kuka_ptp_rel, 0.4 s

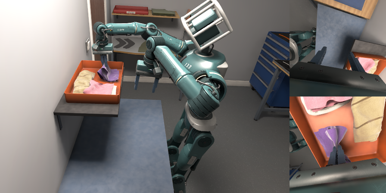R joints 119 -4 -129 33 -40 99 -61, 578 -60 480, -7 0 -100, 100 0 -7, 3. L joints 138 62 -99 116 -62 105 -33, 351 263 530, 15 0 -99, 99 1 15, 70. Torso joints 491. Base. Camera 389 1068 1028, -4 -83 -56, -100 1 6

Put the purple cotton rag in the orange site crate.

R: PTP_REL {A1 -2.24, A2 -1.34, A3 -0.38, A4 -3.59, A5 -0.78, A6 -0.12, A7 -1.46}
R: GRIP(1.5)
L: PTP_REL {A1 -0.03, A2 0.01, A3 -0.02, A4 -0.04, A5 -0.04, A6 -0.01, A7 -0.06}
